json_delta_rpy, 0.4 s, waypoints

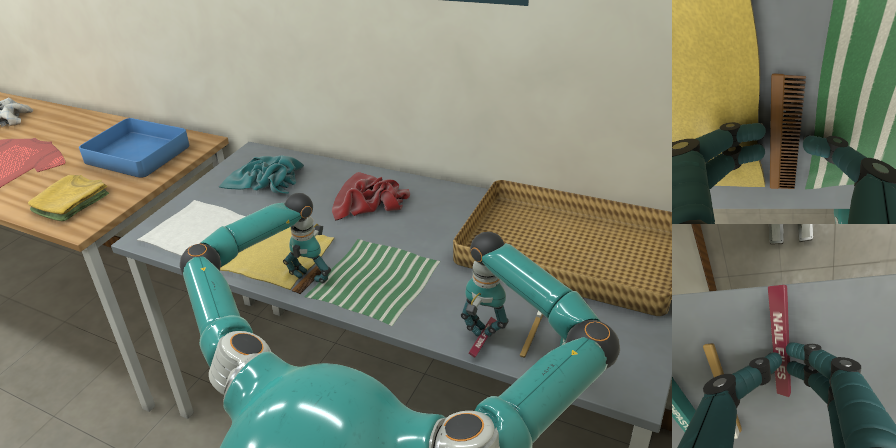R 550 -99 37, 0 1 -100, 4 100 1, 4, tips 0 -11 144, 12 10 145, -12 10 145. L 582 405 2, 1 1 -100, -6 -100 -1, 36, tips 0 27 130, 12 -26 131, -12 -26 130. Base. Camera -569 -474 1153, 69 46 -56, 50 -86 -10

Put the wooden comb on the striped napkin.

{"right": {"position": {"x": 0.1, "y": 0.0, "z": 0.0}, "grip": 0.00, "thumb": {"thumb_x": 0.0, "thumb_y": 8.8, "thumb_z": -4.0}, "index": {"index_x": 0.0, "index_y": -4.5, "index_z": -1.5}, "middle": {"middle_x": 0.0, "middle_y": -4.5, "middle_z": -1.5}}, "left": {"position": {"x": 0.0, "y": 0.0, "z": -0.5}, "rotation": {"roll": -0.1, "pitch": 0.0, "yaw": 0.0}, "grip": 0.18, "thumb": {"thumb_x": 0.0, "thumb_y": -6.2, "thumb_z": 0.0}, "index": {"index_x": 0.0, "index_y": 8.4, "index_z": -0.1}, "middle": {"middle_x": 0.0, "middle_y": 8.4, "middle_z": 0.6}}}
